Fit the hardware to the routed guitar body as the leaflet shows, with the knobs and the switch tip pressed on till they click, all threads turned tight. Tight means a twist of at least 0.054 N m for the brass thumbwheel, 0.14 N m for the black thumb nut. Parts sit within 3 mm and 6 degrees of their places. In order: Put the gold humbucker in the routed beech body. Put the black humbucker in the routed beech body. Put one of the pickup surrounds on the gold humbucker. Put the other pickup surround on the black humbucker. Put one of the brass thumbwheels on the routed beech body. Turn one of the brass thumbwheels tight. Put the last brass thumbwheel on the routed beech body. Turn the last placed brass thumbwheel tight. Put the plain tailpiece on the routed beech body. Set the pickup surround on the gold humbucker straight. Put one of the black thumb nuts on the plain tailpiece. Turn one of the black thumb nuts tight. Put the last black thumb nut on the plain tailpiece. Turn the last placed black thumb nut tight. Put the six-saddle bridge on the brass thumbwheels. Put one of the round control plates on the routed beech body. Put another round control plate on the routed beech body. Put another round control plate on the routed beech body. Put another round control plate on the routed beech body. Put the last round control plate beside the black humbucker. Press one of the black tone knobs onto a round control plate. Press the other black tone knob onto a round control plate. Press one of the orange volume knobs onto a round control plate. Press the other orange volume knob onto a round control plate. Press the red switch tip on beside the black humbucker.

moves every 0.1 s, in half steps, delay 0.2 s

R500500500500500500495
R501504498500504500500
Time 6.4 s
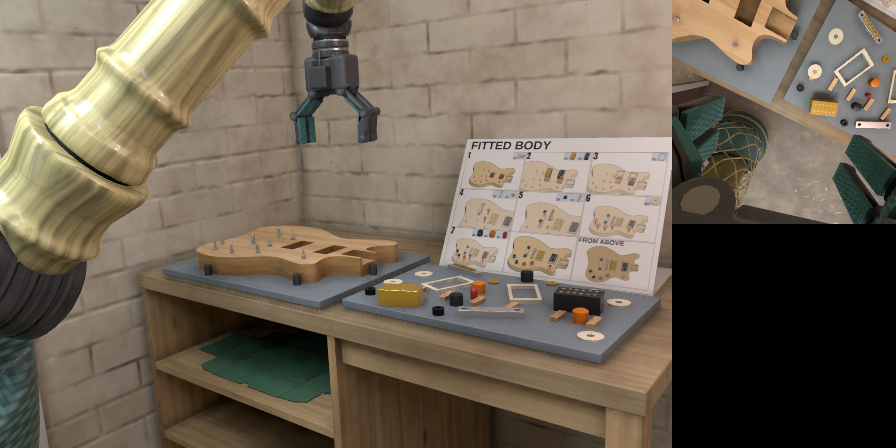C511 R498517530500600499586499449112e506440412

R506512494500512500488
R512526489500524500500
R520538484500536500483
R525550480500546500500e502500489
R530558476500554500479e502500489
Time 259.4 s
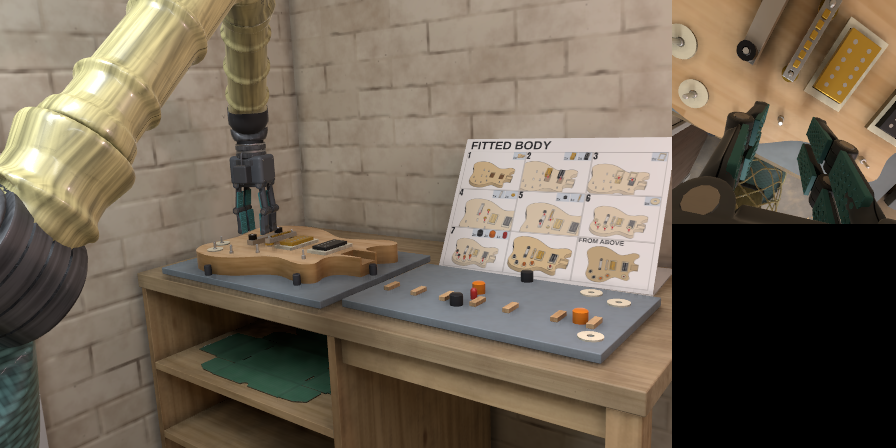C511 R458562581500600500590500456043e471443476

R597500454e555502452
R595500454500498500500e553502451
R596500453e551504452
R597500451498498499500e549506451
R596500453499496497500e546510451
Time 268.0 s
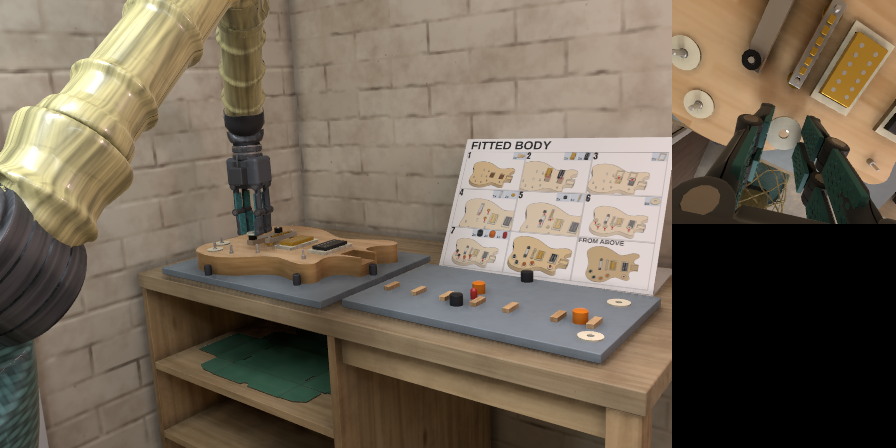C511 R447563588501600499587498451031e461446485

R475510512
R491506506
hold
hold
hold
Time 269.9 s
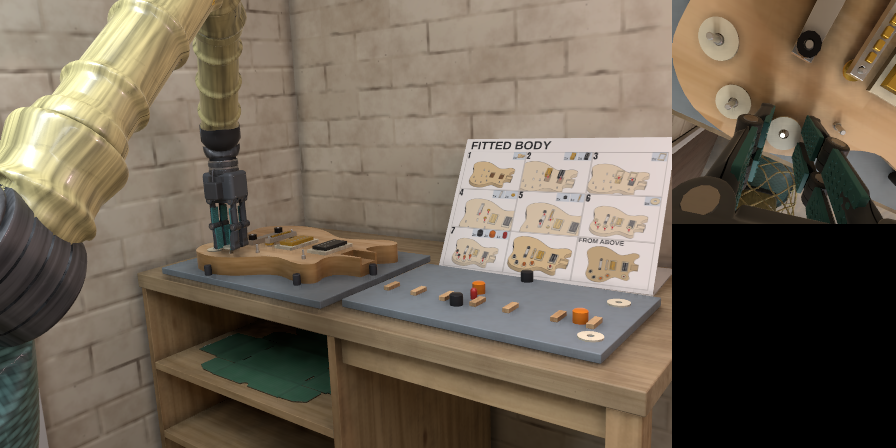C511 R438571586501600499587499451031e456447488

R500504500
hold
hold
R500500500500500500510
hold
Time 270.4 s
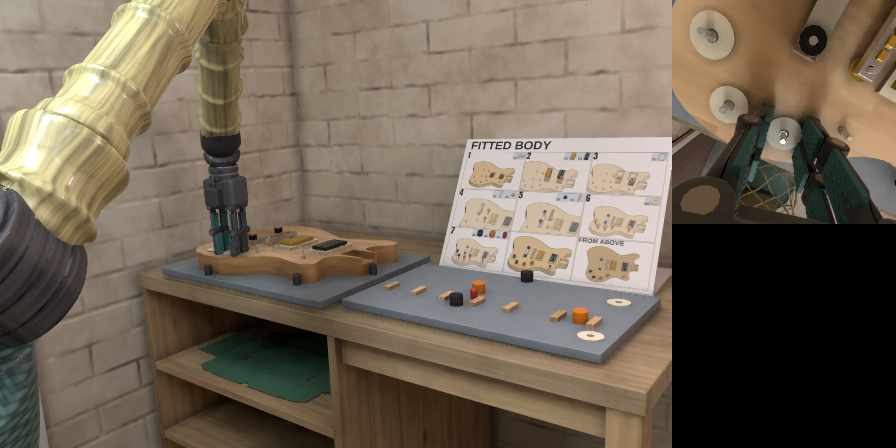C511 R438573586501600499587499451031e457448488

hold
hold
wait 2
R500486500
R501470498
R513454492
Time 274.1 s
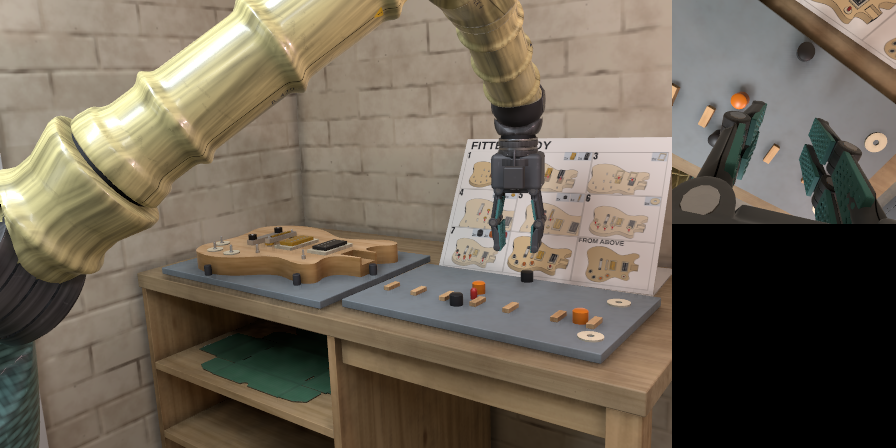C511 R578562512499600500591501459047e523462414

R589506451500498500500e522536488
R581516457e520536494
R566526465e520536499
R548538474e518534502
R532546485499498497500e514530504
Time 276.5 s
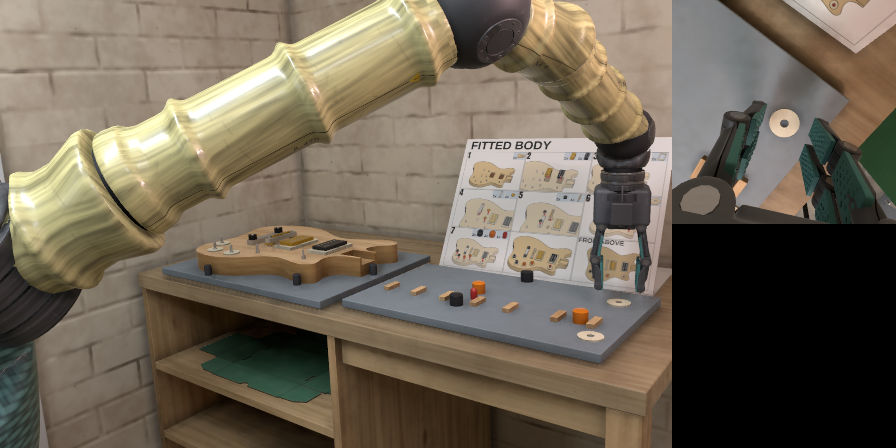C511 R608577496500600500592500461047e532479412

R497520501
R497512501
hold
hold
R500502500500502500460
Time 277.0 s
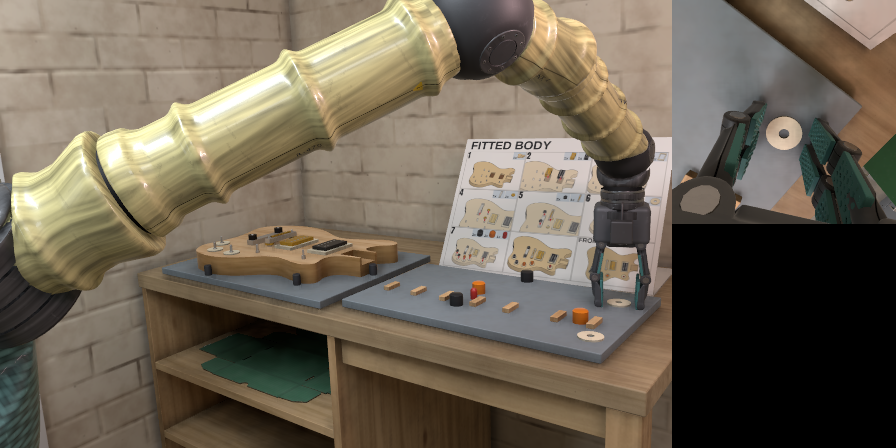C511 R608583496500600500592500461047e533480413

R500500500500502500460
R497502501500500500460
R497502501502500501466
hold
R499502502500500500500
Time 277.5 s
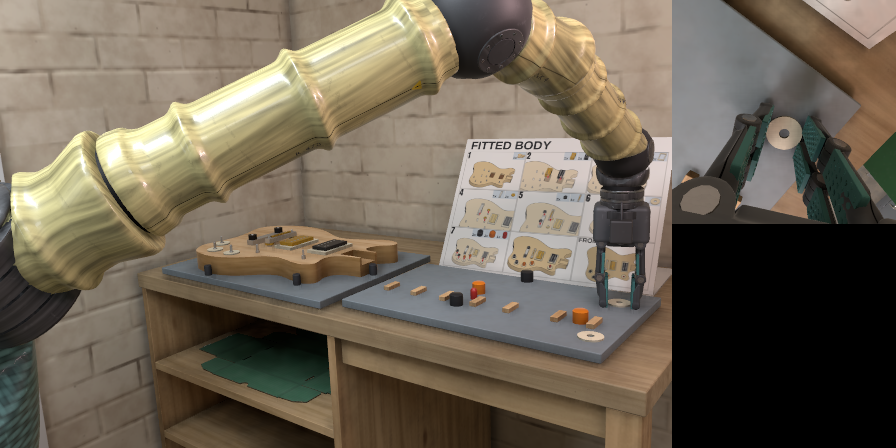C511 R608583496500600500592500460033e533480414

hold
hold
R498502499
R498500499
R498490499
R497472501
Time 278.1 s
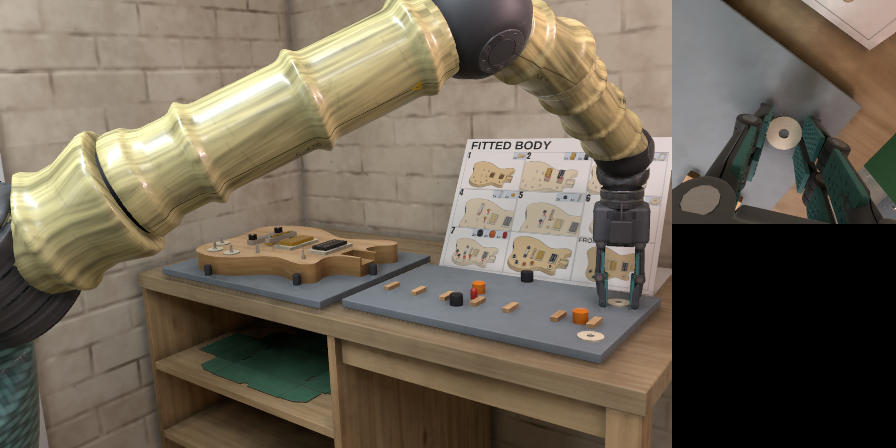C511 R608583496500600500592500460032e533480414

R492446504
R485428509e488472490
R465422520
R446430531
R427454545
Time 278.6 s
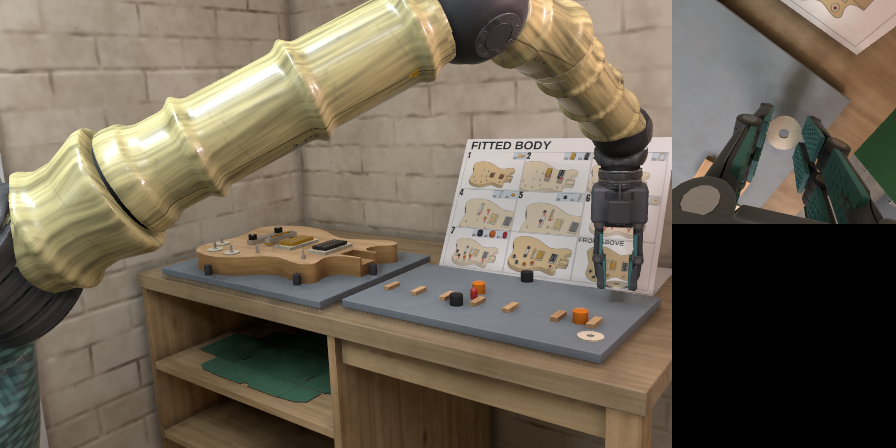C511 R606571498500600500592500460032e530473411

R414480551e480464513
R410494553e480470516
R410498553e480472520
R412498554e478472526
R411498556e479472529
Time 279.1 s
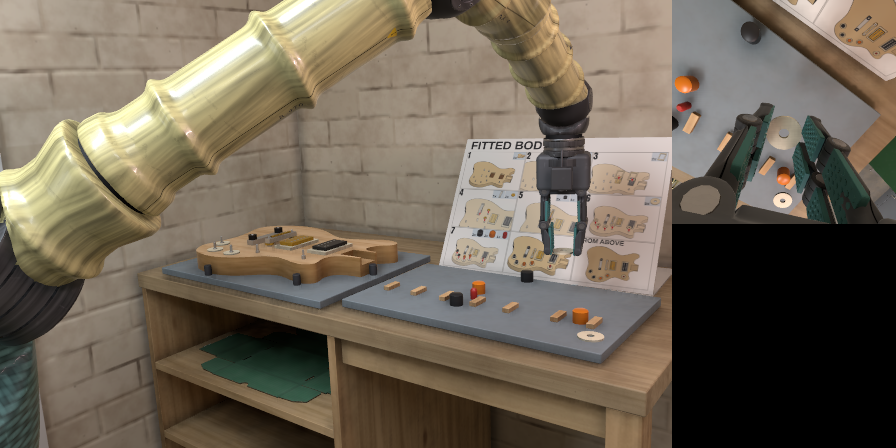C511 R583563512501600500592499460032e523463415

R409498555e477474531
R411500552e475476534
R411500552e474478536
R412498555e474478540
R409498555e473480542
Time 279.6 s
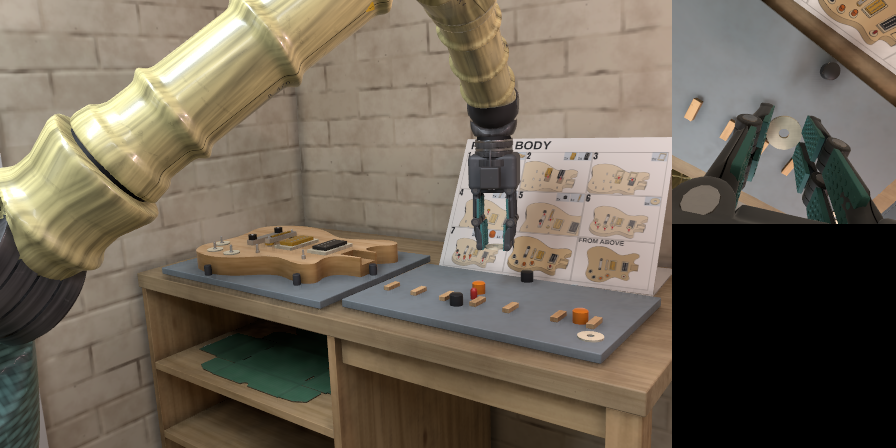C511 R560563525501600500592499460032e516455425

R410498553e471480543
R410500553e470482545
R412498554e469484547
R412500554e468486549
R412498554e465486549
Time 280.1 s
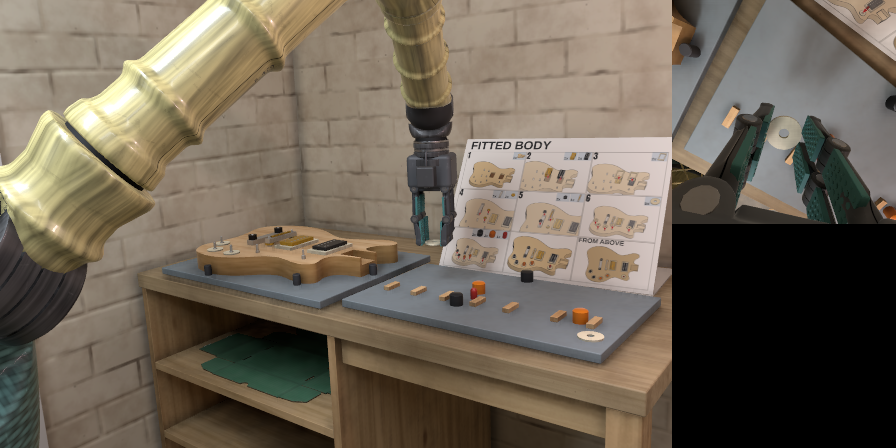C511 R536563540501600500592499460032e508450437

R411498552e464488551
R410498553e462490551
R410500553e460492553
R412500554e460494553
R412498554e460496553
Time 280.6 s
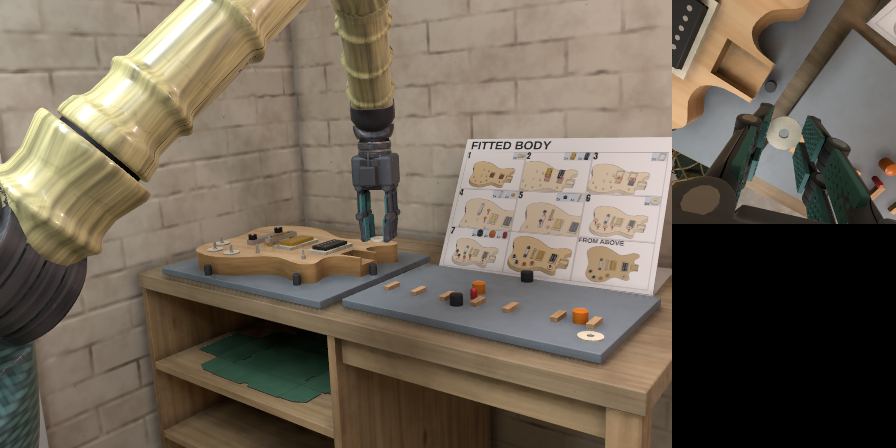C511 R511563555501600500592499460032e497446452

R412498554500500500500e458496554
R411500552e456498552
R411500552
R411500552
R412498554
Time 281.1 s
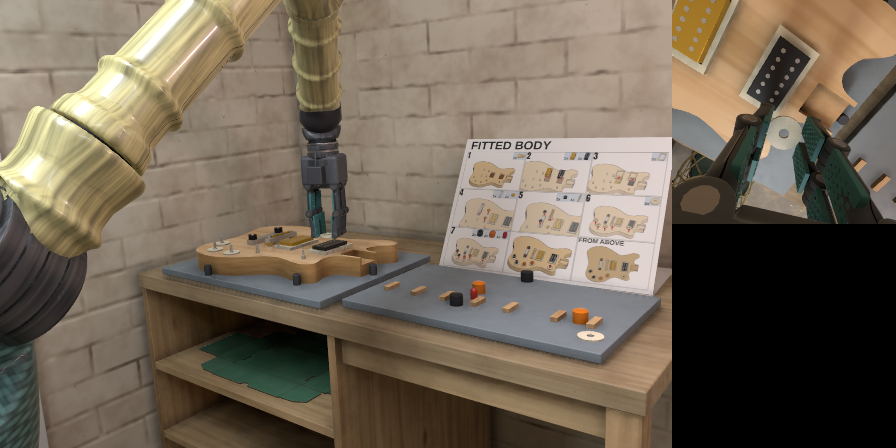C511 R486563569501600499592499460032e484445466

R412500554e454510551
R414502551
R425504544
R437504538
R457508525
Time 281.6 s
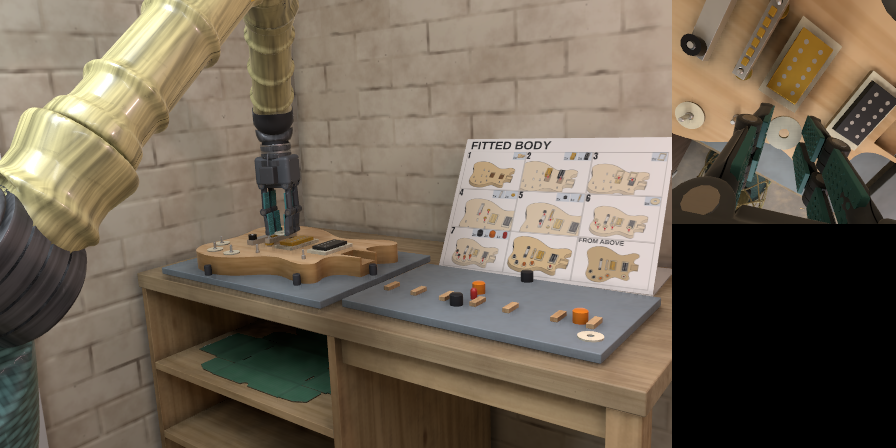C511 R463563584501600499592499460032e470447480

R476510515
R488506507
R497502501
hold
hold
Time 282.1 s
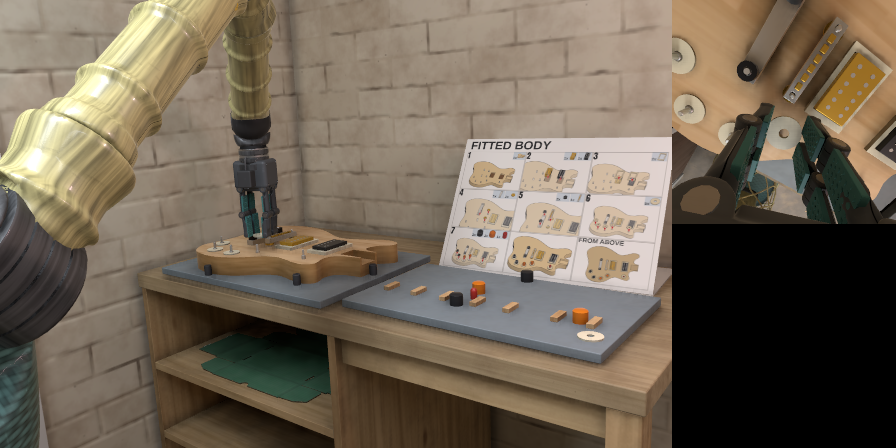C511 R454565589501600500592499460032e466448484

hold
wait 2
R503500499
hold
R500500500
hold
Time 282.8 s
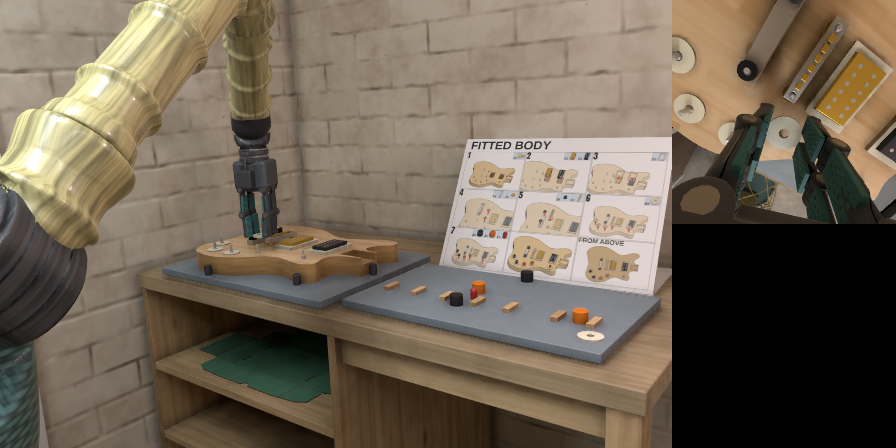C511 R455565589501600500592499460032e466448484

hold
R494504487
R489510476e508494488
R489510476e509494489
R492512480e504494493
R495514489499498502500e501500498
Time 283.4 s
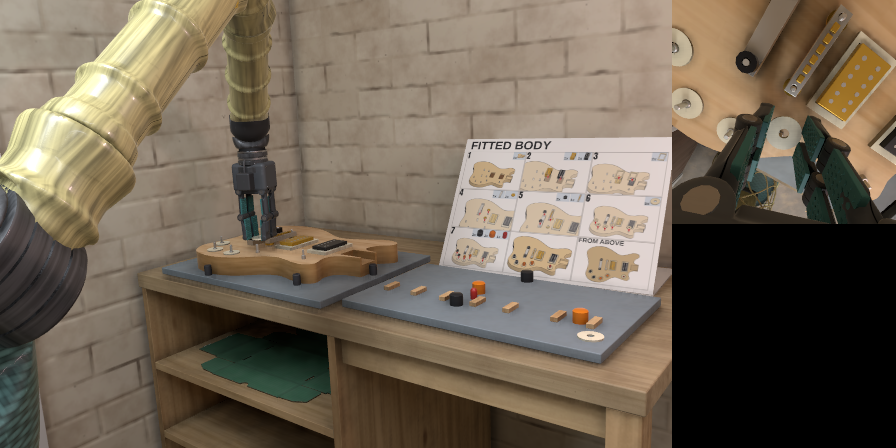C511 R453567585501600500592499460032e467447482

R497516498e499506504
R500520500500500500500e500508507
R500522500
R498516499
R498510499
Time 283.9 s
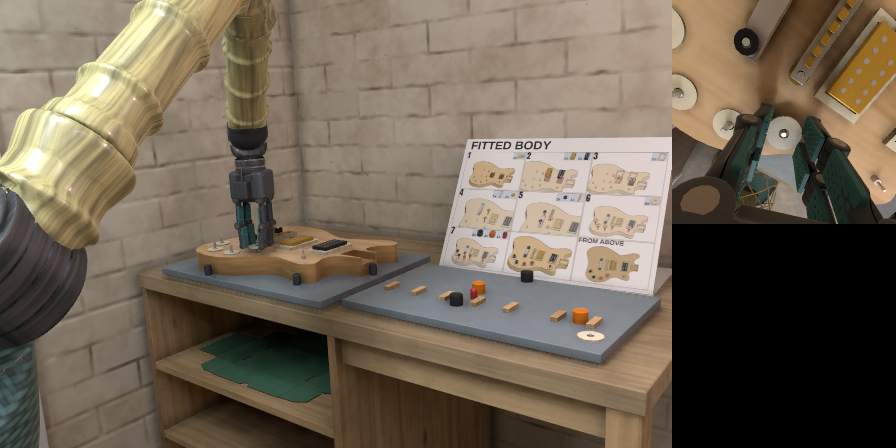C511 R452572583500600500592500461032e467448483

R500504500
hold
hold
hold
R500500500500500500510
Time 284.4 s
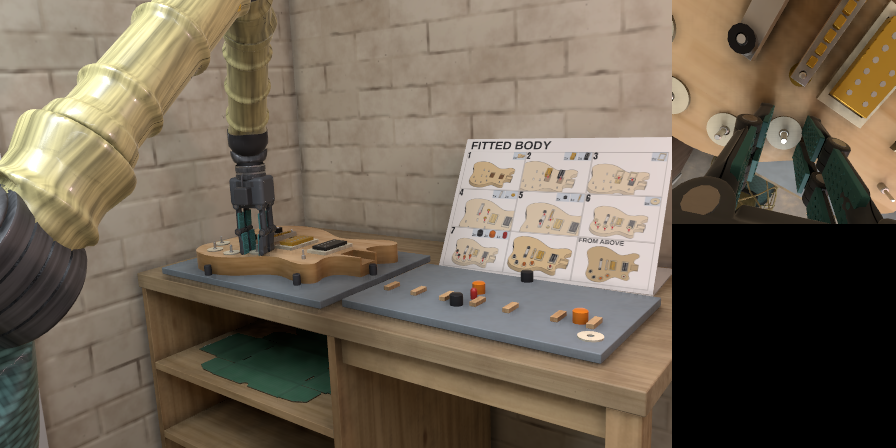C511 R452573583500600500592500461032e467449484

hold
hold
hold
hold
hold
R500486500
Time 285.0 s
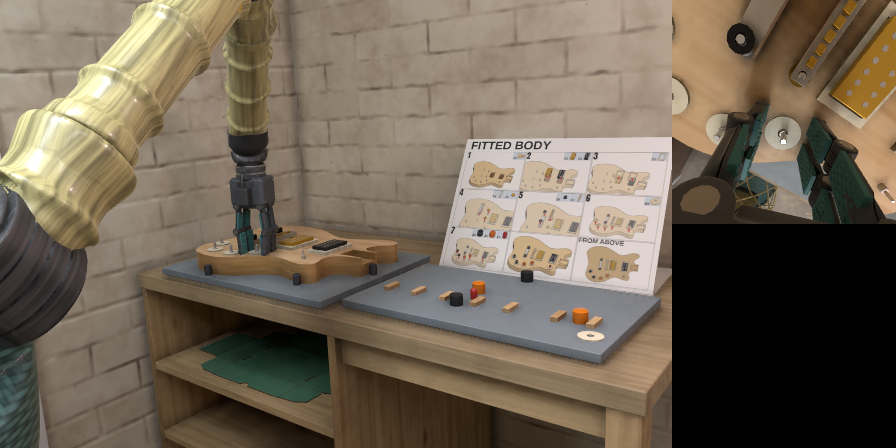C511 R452573583500600500592500461042e467449484

R501470498
R510454488
R524450475
R546462456500502500500e531474449
R567482438e547478440
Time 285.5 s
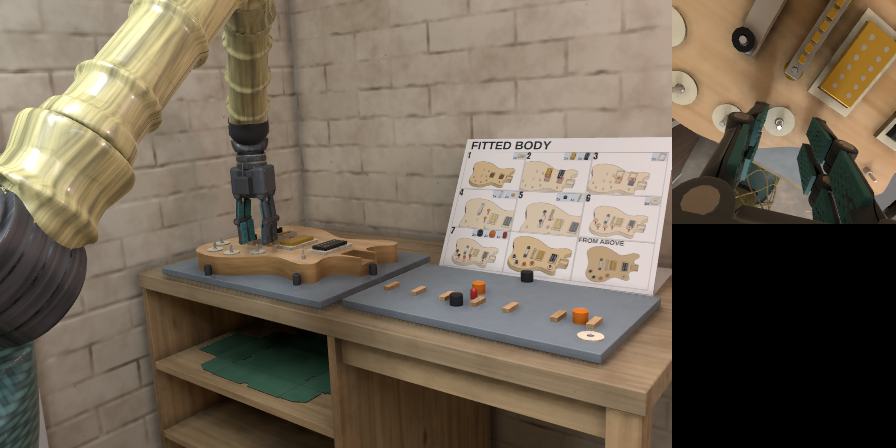C511 R455564581500600500592500461042e468444478

R578494429500502500500e549482436
R578498429e549484436
R575498430500502500500e546488437
R575500430498502499503e543490438
R576500428498502499500
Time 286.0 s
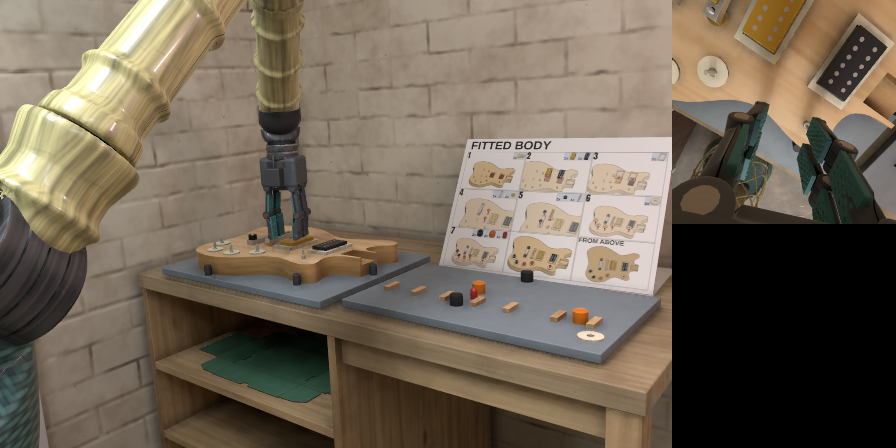C511 R475562563500600501591500459042e482439461

R576500428
R575500430500502500500
R577500431e541500434
R578500429498502499500e539504433
R576500428e535504432
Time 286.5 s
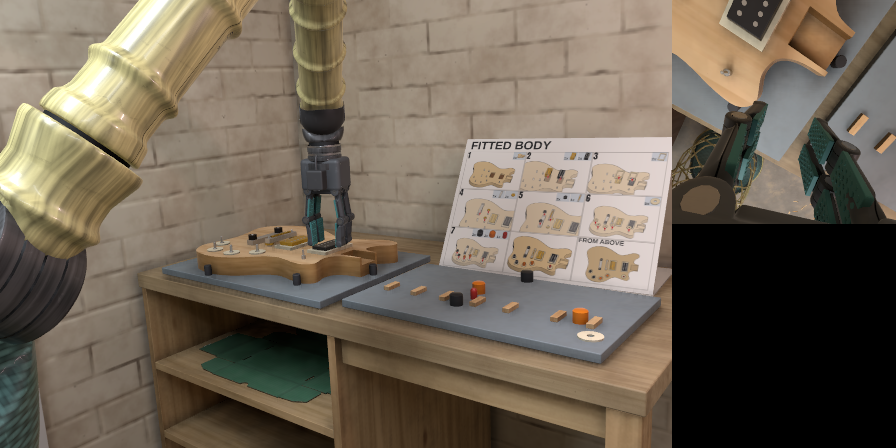C511 R497562543500600501591500458045e493437442

R575498430498502499500e532504433
R575498430e531506434
R575500430498502499500e529508433
R575500430498502499503
R577498431500502500500
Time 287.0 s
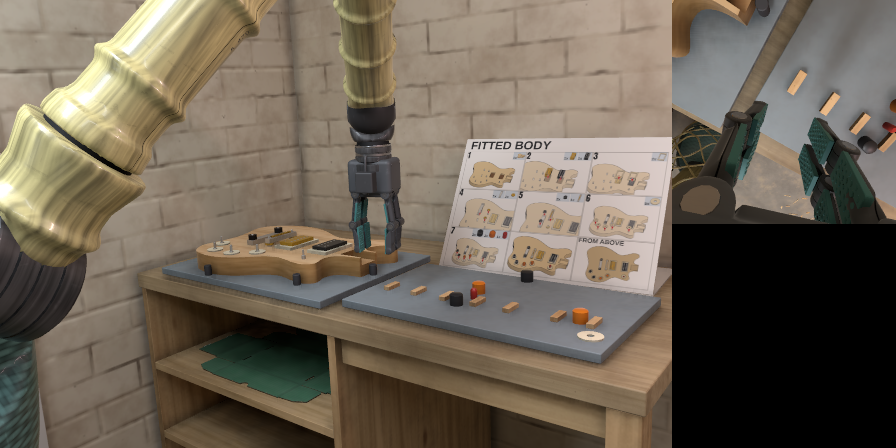C511 R518562523500600500590500456045e503439422

R575498430
R576500428498502499500e525516433
R576500428e524520434
R577500431498502499500e520520437
R577498431e516520439
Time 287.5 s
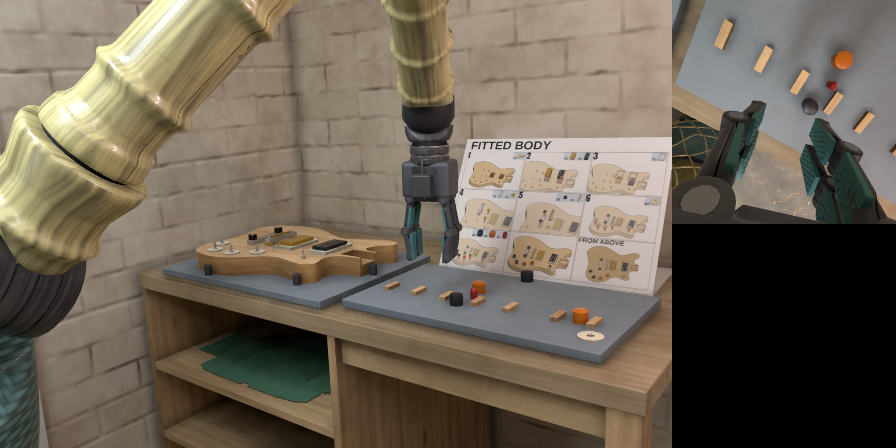C511 R539562503500600500589501454048e510444403

R575498430498502499500e514520442
R575498430e513520444
R577498431498502499500e513522447
R577500431e512522448
R575502430499502497500e511524450
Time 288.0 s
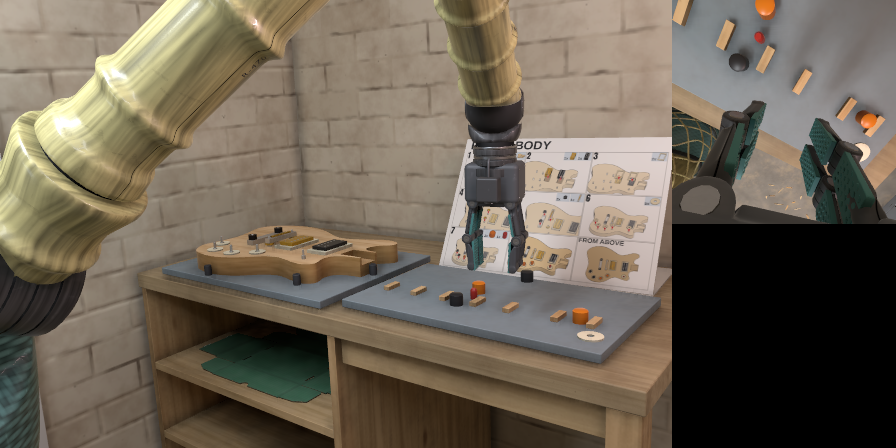C511 R561562484499600500588501453048e515451386

R574504431499502497500
R567514438500502500500
R555524450500502500500
R540538464498502499500e516526487
R527544477e518526495
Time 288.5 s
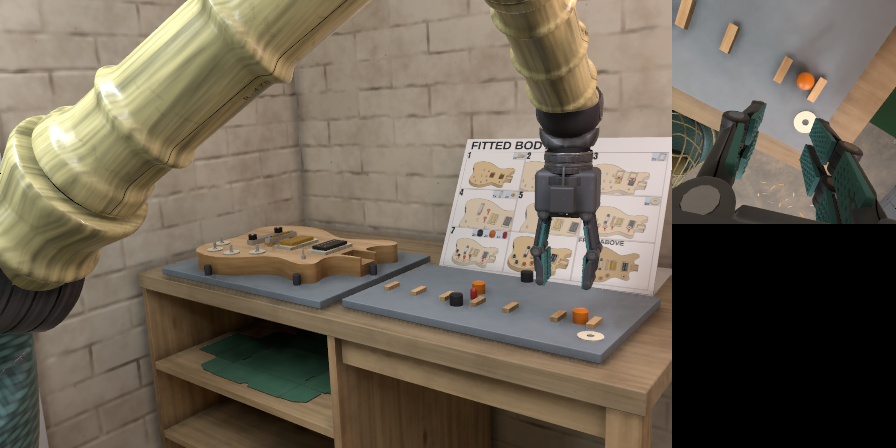C511 R580566466499600501587501451048e519458375

R513542487e512518503
R503528495e507510504
R497512501e503504502
hold
R497498501
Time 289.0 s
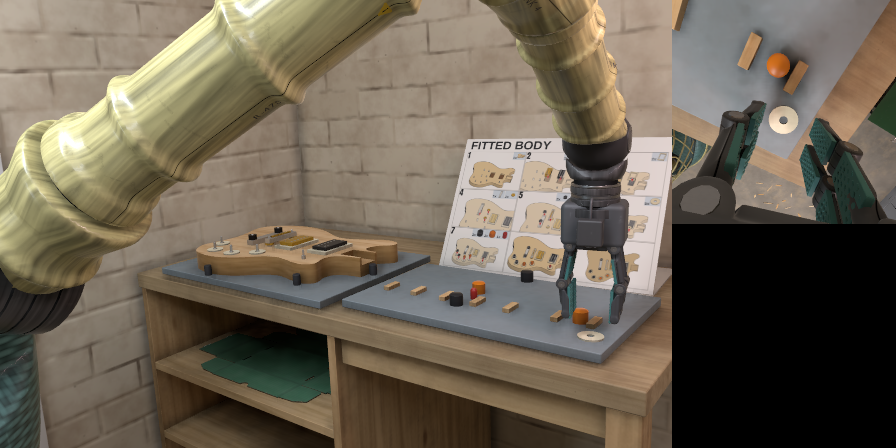C511 R584575463499600500587500451048e522463375

hold
R500502500
R499510502
R498520503
R501528503
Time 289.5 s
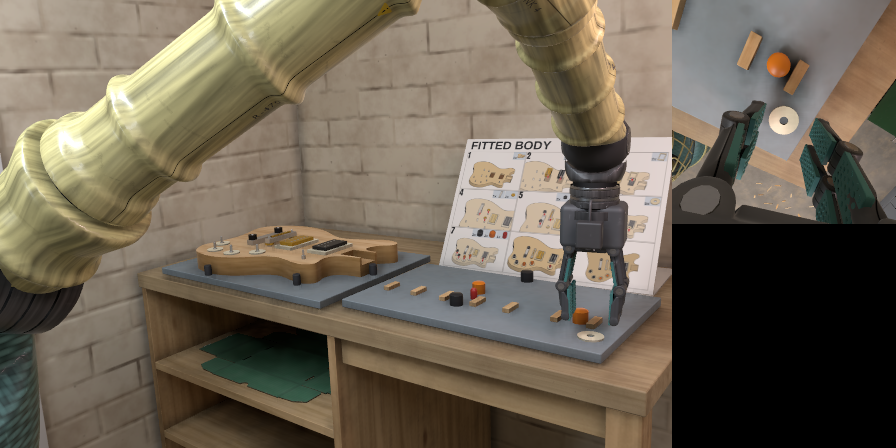C511 R584576463500600500587500451048e523463375

R501530503
R499524502
R497516501e506510499
hold
R498502499
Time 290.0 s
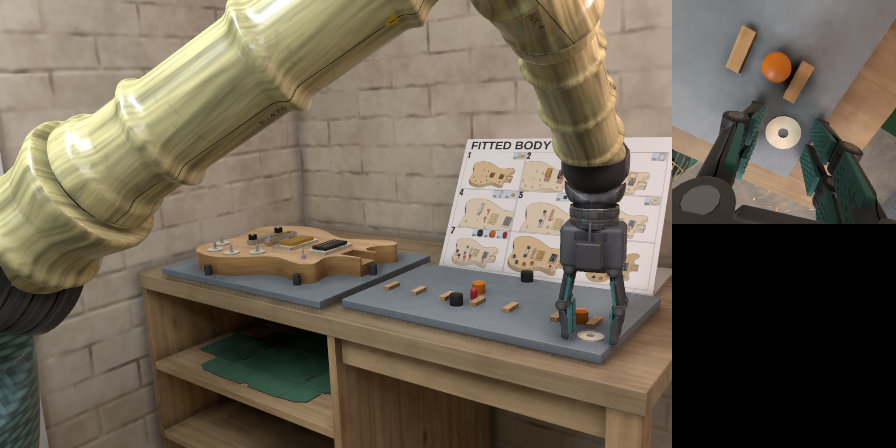C511 R584583463500600500587500451048e525466377

hold
hold
R500502500500500500460
R500502500500500500460
R499502502500500500460
R497504501502500501468
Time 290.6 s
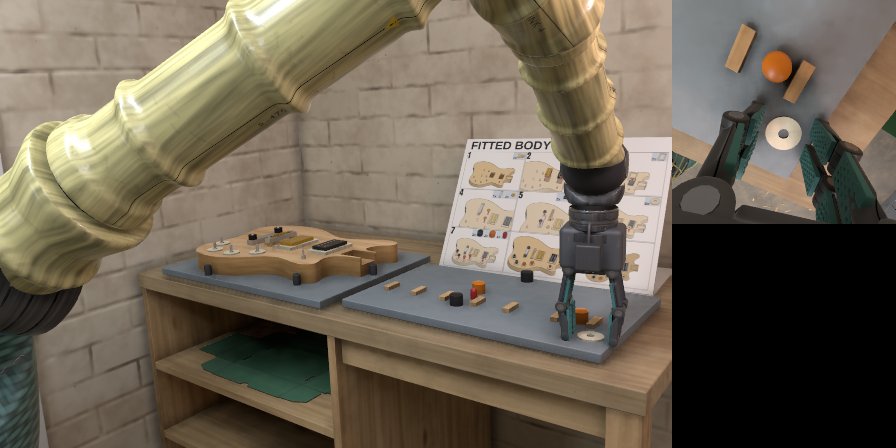C511 R584583463500600500587500451041e524466377

hold
hold
R497504501500500500500
hold
hold
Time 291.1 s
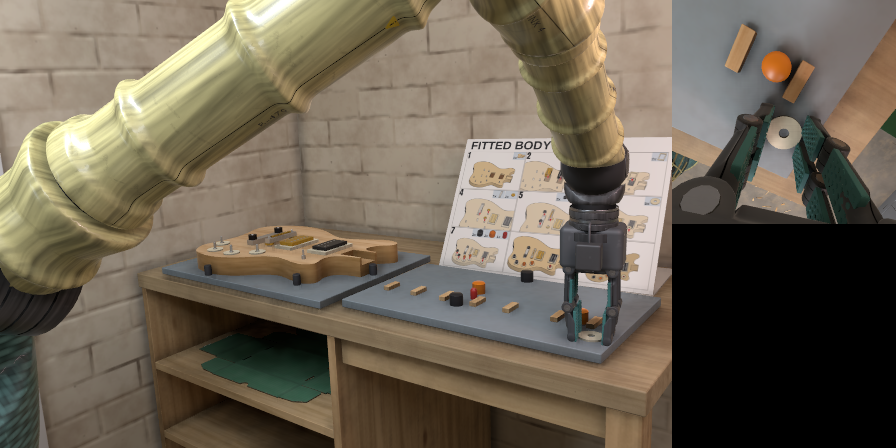C511 R584583463500600500587500451032e524466377

R500490500
R497472501
R496446502
R490426508e481474490
R471424526e479470498
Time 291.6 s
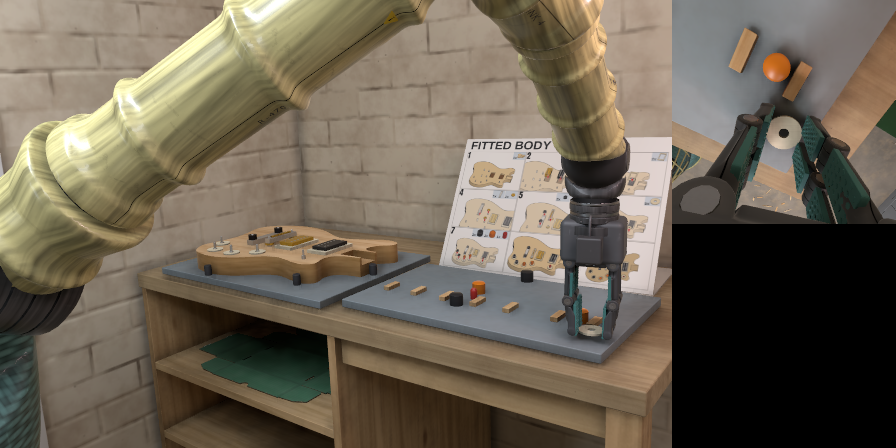C511 R584577463500600500587500451031e523463376

R452434548e479462517
R438456565e481462536
R427480574e486470546
R423496577e490476551
R427500574e490478556
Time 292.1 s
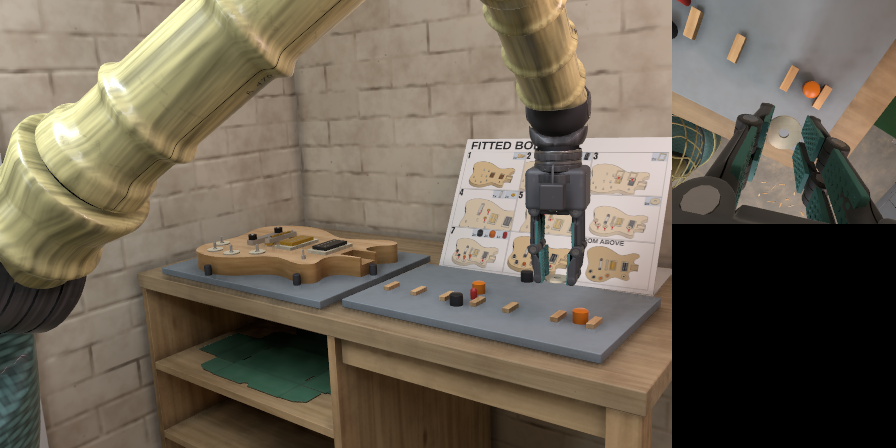C511 R571563477501600499587499451031e517453382

R430502574e489480557
R426500576e488480559
R424498577e486480562
R426498576e484482564
R426500576e483484566
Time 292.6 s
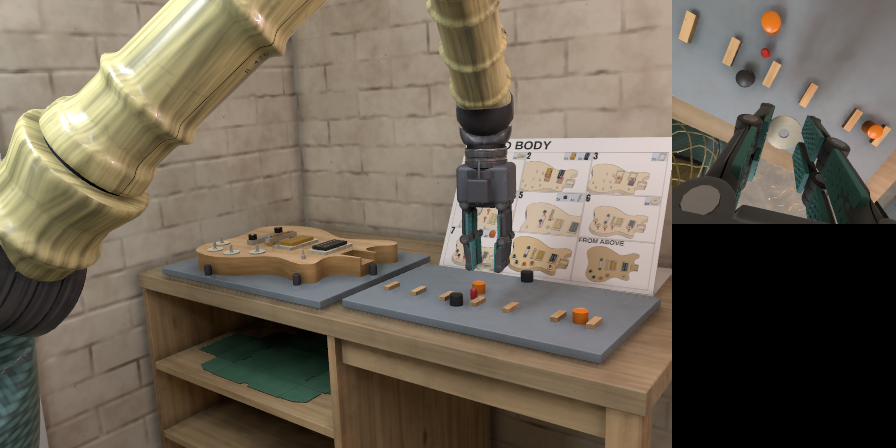C511 R551563497501600499587499451031e513446399

R427500574e481484566
R427498574500500500500e479486568
R426498576e477488568
R426498576e474490569
R426498576e474492569
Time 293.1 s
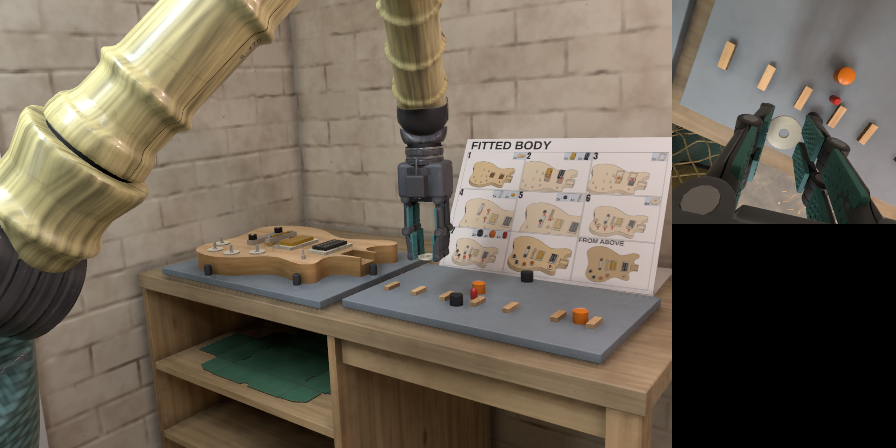C511 R530563518501600499587499451031e506442419

R426498576e471494570
R427500574e471496570
R427500574e469498568
R426498576e467500569
R426500576e464502570
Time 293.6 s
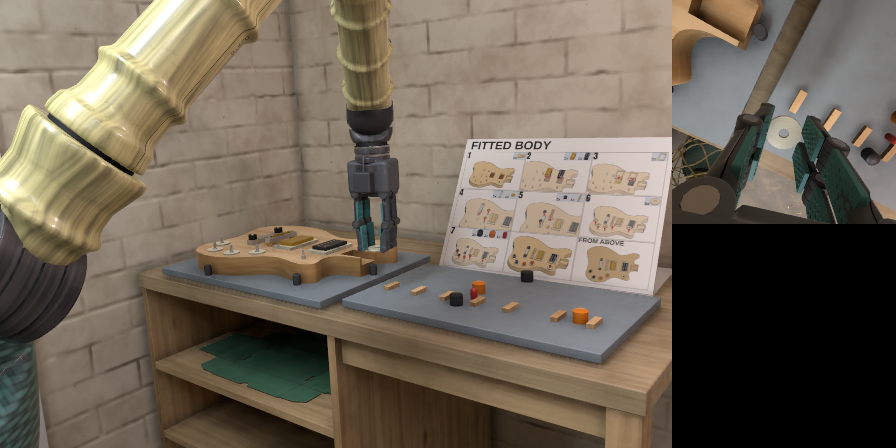C511 R510563539501600499587499451031e498440439

R427500574e464504570
R427500574e462506569
R428500573e462508566
R436502565e466510559
R446502553500498500500
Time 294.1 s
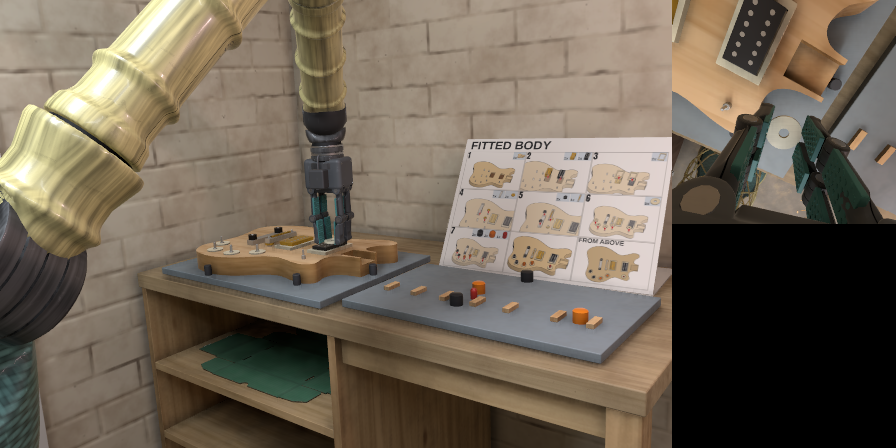C511 R490563559501600499587499451031e487441458

R463506535
R479508522
R492504509
hold
hold
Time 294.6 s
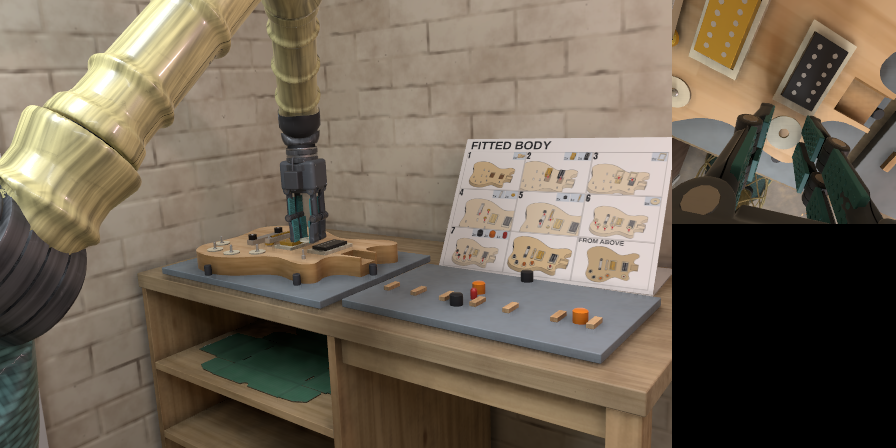C511 R481565569501600499588499452031e481443467

hold
R494504491
R489508483
R488510478
R490510479
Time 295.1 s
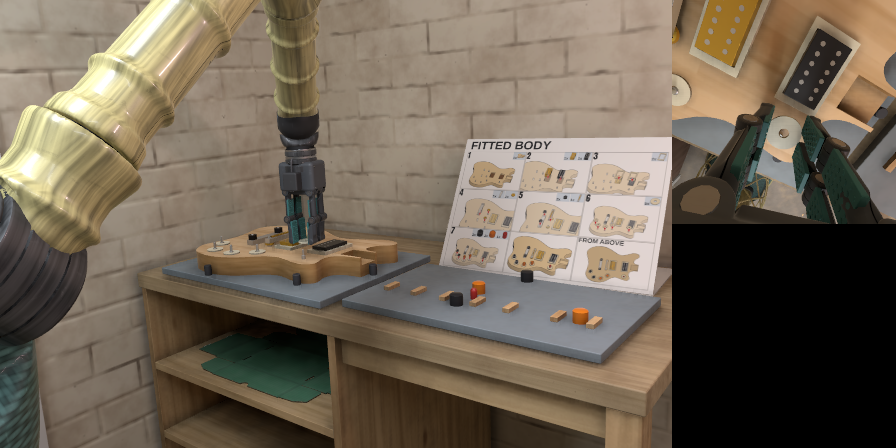C511 R480566567501600499588499452031e481442466

R493510486
R496510495
R498516499
R500520500
R500520500
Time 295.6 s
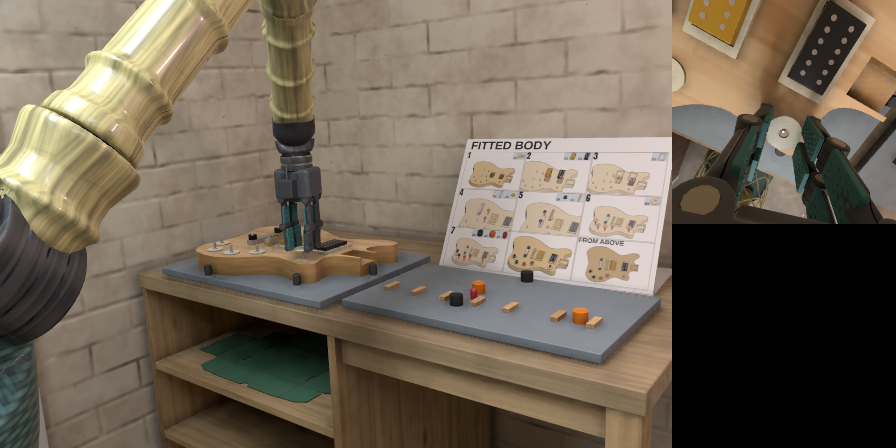C511 R478569563501600499588499452031e481442465

R497516501e508510503
R498512499e509508501
R500506500e503504502
R500502500e502500501
hold
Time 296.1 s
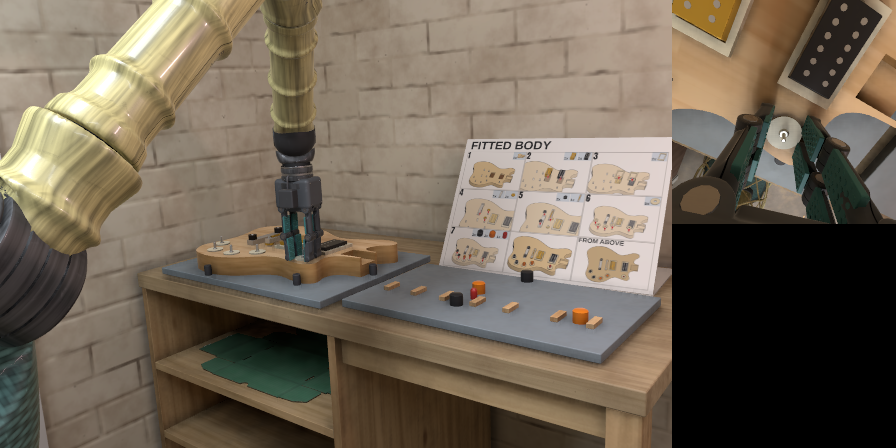C511 R478573563501600499588499452031e482444467

hold
hold
R500500500500500500510
hold
hold
hold
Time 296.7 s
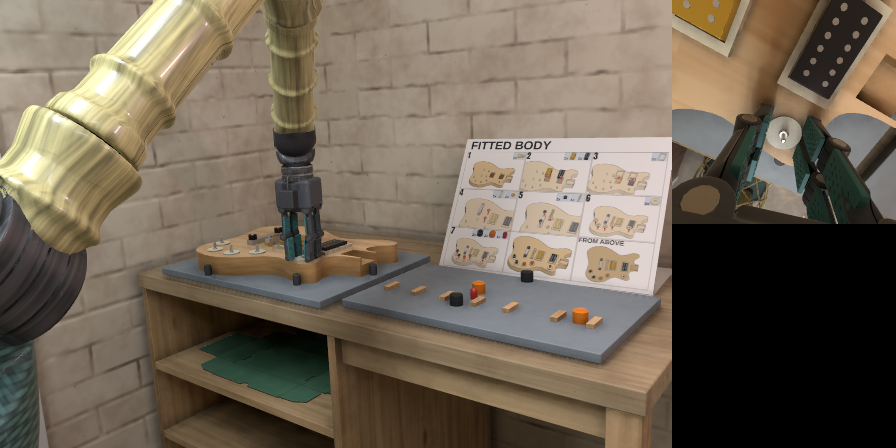C511 R478573563501600499588499452042e482444467

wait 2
R499486502
R502472501
R512456496
R529450488
R560462482502502501500
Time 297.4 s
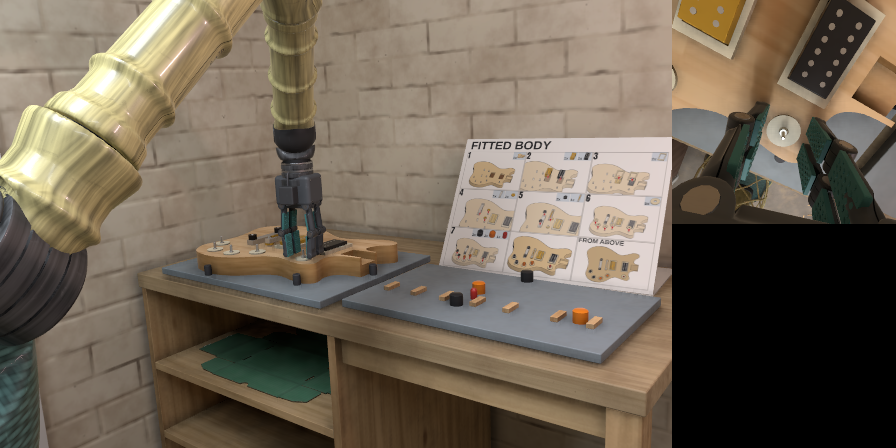C511 R479569563501600499588499452042e482442464

R587484476500502500497
R600496472e550518461
R600500472500502500500
R598498471
R599498474
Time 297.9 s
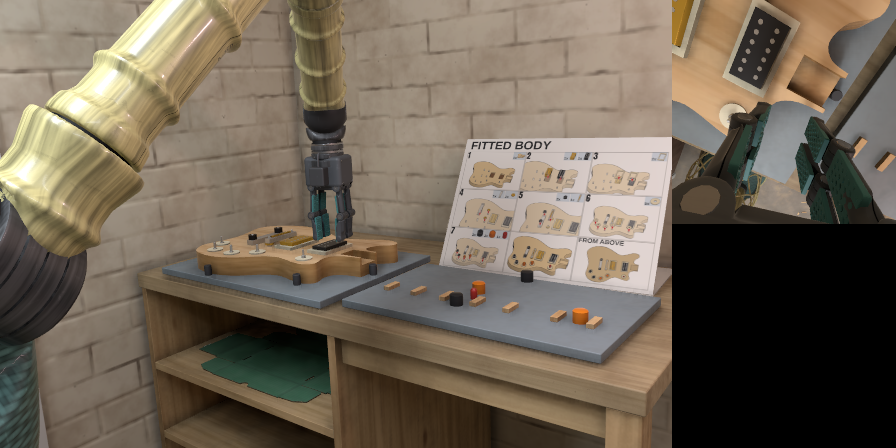C511 R499563558500600499587499451039e493444453

R597500473
R597500473500500500497e541524470
R600500472e543528471
R600500472501502498500e538526475
R597500473e534526477
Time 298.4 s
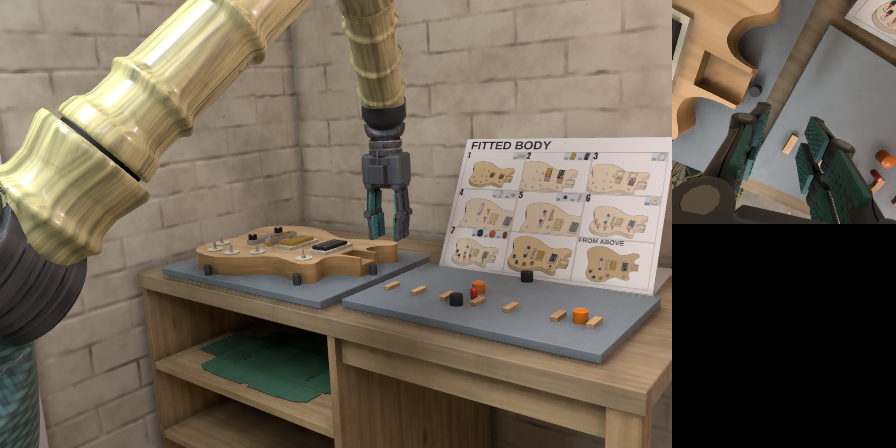C511 R526562550499600500587501451036e504450445

R595500472e533528479
R598500471e531530482
R600500472e530532486
R597500473498502499500e529534488
R594502473
